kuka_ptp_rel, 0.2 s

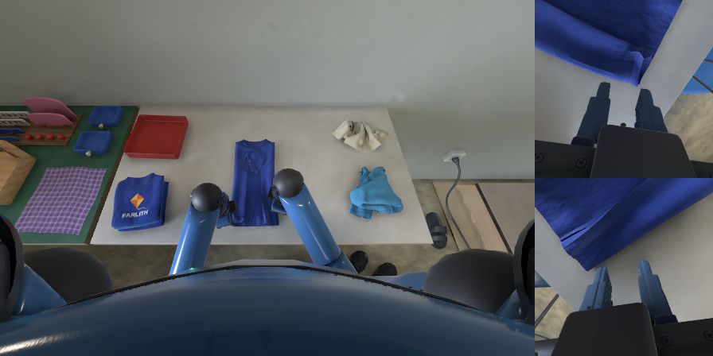R joints -33 -4 123 -3 -112 -41, 365 -43 74, 12 3 -99, 95 -30 11, 31. L joints -17 -17 132 3 -108 -58, 325 132 63, 10 -7 -99, -97 -24 -8, 30. Torso joints 658. Base. Camera 95 0 784, 47 0 -88, 1 -100 0

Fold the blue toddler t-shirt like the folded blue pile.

R: PTP_REL {A1 -1.60, A2 -0.98, A3 0.06, A4 0.78, A5 -0.65, A6 -4.32}
L: PTP_REL {A1 -1.80, A2 2.10, A3 -2.11, A4 -0.64, A5 -2.86, A6 -3.84}
